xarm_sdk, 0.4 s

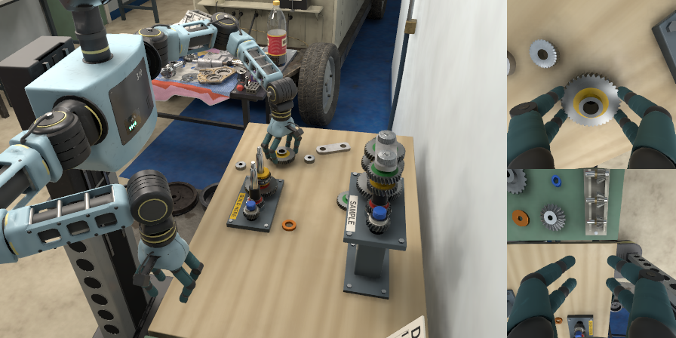R 322 -383 167, 0 0 -100, -100 5 0, 43, tips 19 -30 131, 19 29 131, -19 30 131, -19 -30 131. L 435 277 26, -1 0 -100, -65 -76 0, 68, tips 19 41 130, 19 -43 131, -19 -42 131, -19 40 131. Base. Camera 605 -865 828, -18 78 -60, 98 19 -5
right.set_servo_cartesian([322.4, -383.1, 166.7, 179.9, 0.2, -92.7])
right.set_gripper_position(328)
right.move_thumb(18.6, -29.8, 131.1)
right.move_index(18.6, 29.5, 130.8)
right.move_middle(-18.6, 29.8, 130.6)
right.move_ring(-18.6, -30.4, 130.7)
left.set_servo_cartesian([434.8, 276.8, 26.4, 180.0, 0.4, -40.9])
left.set_gripper_position(517)
left.move_thumb(19.2, 41.1, 130.4)
left.move_index(18.6, -43.0, 131.1)
left.move_middle(-18.6, -42.2, 131.1)
left.move_ring(-18.6, 40.2, 131.1)
base.move(0.0, 0.0, 0.0)

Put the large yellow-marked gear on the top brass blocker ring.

right.set_servo_cartesian([321.5, -383.3, 167.0, 180.0, 0.1, -92.7])
right.move_thumb(18.6, -30.0, 131.1)
right.move_index(18.6, 29.8, 130.9)
right.move_middle(-18.6, 29.6, 130.7)
right.move_ring(-18.6, -30.9, 131.2)
left.set_servo_cartesian([430.0, 249.1, 129.6, 180.0, 0.0, -52.8])
left.set_gripper_position(405)
left.move_thumb(18.3, 7.1, 121.8)
left.move_index(18.6, 9.0, 113.0)
left.move_middle(-18.6, 7.8, 114.1)
left.move_ring(-18.6, -8.9, 112.9)
base.move(0.2, 0.0, 0.0)
